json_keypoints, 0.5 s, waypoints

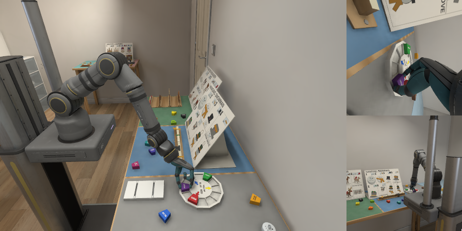R 529 -183 805, 1 -54 -84, 100 1 0, 17, tips 13 17 105, 13 56 106, 6 38 53. Base. Camera 484 -692 1386, 0 88 -47, 100 -2 -2
{"arm": {"points": [528.6, -118.3, 905.9, 510.9, -183.5, 805.0, 547.7, -183.1, 805.1], "thumb": [12.8, 17.5, 104.6], "index": [12.7, 56.1, 105.6], "middle": [5.5, 37.6, 52.5]}, "base": [0.0, 0.0, 0.000]}

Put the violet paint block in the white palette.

{"arm": {"points": [528.4, -118.1, 906.7, 507.9, -183.3, 805.8, 550.7, -182.9, 805.9], "thumb": [13.1, 12.6, 104.7], "index": [12.5, 59.3, 105.9], "middle": [5.5, 37.7, 52.4]}, "base": [0.1, -0.1, 0.000]}
